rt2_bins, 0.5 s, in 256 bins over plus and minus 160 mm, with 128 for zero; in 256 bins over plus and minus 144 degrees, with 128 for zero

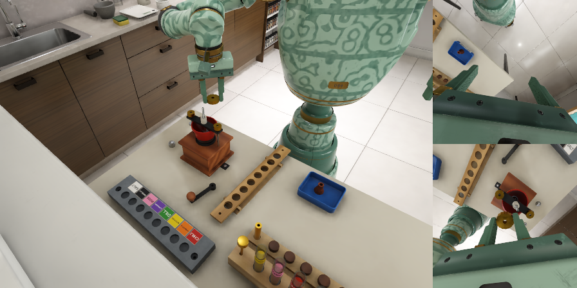R 301 -377 234, 0 1 -100, 24 -97 -1, 34. L 362 181 308, 0 1 -100, 0 100 1, 110. Base. Camera 917 -271 654, -71 -12 -70, -13 99 -4

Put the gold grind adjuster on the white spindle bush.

0 135 109 122 128 128 139 199 128 128 128 128 128 128 0 128 128 128
